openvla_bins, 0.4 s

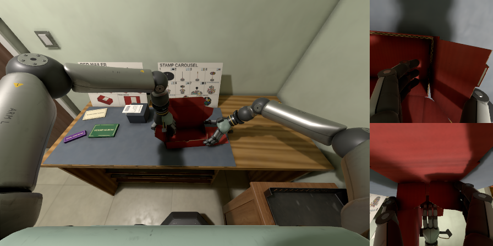R 119 59 705, -78 45 44, 9 77 -63, 126, tips 0 -82 142, 23 56 148, 0 65 147, -23 64 147. L -107 47 684, -1 66 75, -100 6 -7, 58, tips 0 42 144, 23 -33 147, 0 -33 147, -23 -33 147. Base. Head 0 48. Camera 613, 0 -67 -74

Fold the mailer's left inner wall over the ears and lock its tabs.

128 128 128 128 128 128 232 128 132 128 128 128 128 128 132 127 128 128 128 128 129 130 128 126 129 86 128 123 128 128 128 128 128 128 128 128 128 128 128 128 128 128 128
